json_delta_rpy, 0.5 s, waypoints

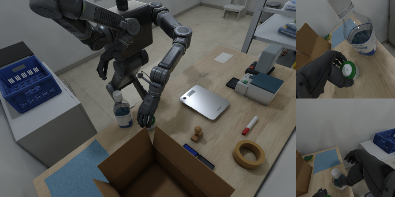R 297 -314 1172, 55 -38 -75, -58 -82 0, 62, tips 15 9 124, 21 85 125, 4 86 126, -12 86 122, -27 88 109. L 441 -271 959, 2 1 -100, -16 99 0, 66, tips 15 -6 124, 21 -87 125, 4 -88 125, -13 -81 122, -27 -82 109. Camera 844 -557 1596, -56 42 -71, 67 73 -9

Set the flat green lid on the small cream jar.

{"right": {"position": {"x": 0.0, "y": 0.1, "z": 0.0}, "grip": 0.65, "thumb": {"thumb_x": 0.3, "thumb_y": -0.1, "thumb_z": 0.7}, "index": {"index_x": 0.2, "index_y": 0.7, "index_z": 0.0}, "middle": {"middle_x": 0.0, "middle_y": -0.1, "middle_z": 0.0}, "ring": {"ring_x": 0.0, "ring_y": 0.2, "ring_z": 0.0}, "little": {"little_x": 0.0, "little_y": -0.1, "little_z": 0.0}}, "left": {"position": {"x": 0.9, "y": -1.9, "z": 19.2}, "rotation": {"roll": -0.2, "pitch": 1.2, "yaw": -0.2}, "grip": 0.67, "thumb": {"thumb_x": 0.0, "thumb_y": 0.6, "thumb_z": 0.0}, "index": {"index_x": 0.0, "index_y": 4.9, "index_z": 0.0}, "middle": {"middle_x": 0.0, "middle_y": 4.5, "middle_z": 0.0}, "ring": {"ring_x": 0.0, "ring_y": 4.2, "ring_z": 0.0}, "little": {"little_x": 0.0, "little_y": 3.9, "little_z": 0.0}}}
